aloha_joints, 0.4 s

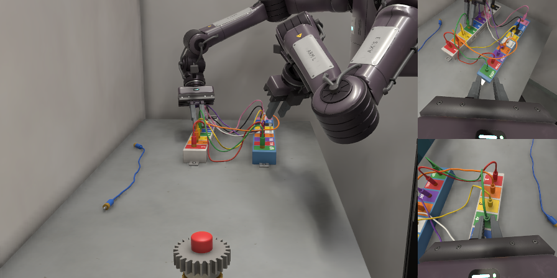R joints 85 41 -111 63 -58 45 15, 546 -210 68, -15 60 -78, 97 24 0, 13. L joints 37 40 -55 139 -74 -42 97, 323 -16 151, 30 -54 -79, -87 -49 0, 26. Torso joints 792. Base. Camera 380 1213 437, 9 -96 -28, -100 -9 -1
[0.641, 0.690, -0.968, 2.429, -1.293, -0.736, 1.698, 0.24, 1.487, 0.719, -1.933, 1.106, -1.008, 0.781, 0.254, 0.12, 0.792, 0.000, 0.000, 0.000]

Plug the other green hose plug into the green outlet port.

[0.641, 0.689, -0.967, 2.426, -1.292, -0.733, 1.697, 0.24, 1.478, 0.707, -1.940, 1.088, -1.001, 0.780, 0.249, 0.00, 0.792, 0.000, 0.000, 0.000]
